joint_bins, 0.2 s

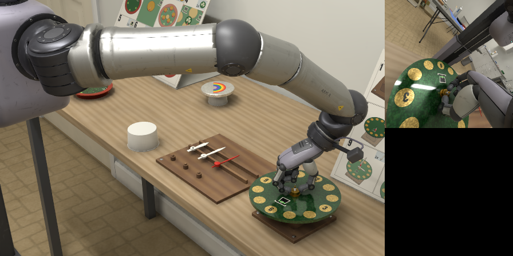R joints 104 46 26 61 -30 -85 -157, 425 -357 60, 0 0 -100, -80 60 0, 6, tips 14 25 90, 15 50 91, 6 36 58, -8 34 52. Torso joints 827. Base. Camera -325 -1058 747, 52 72 -47, 80 -60 -4

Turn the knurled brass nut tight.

136 146 125 138 149 150 173 0 128 129 127 128 127 128 128 128 127 128 128 127 128 128 128 128
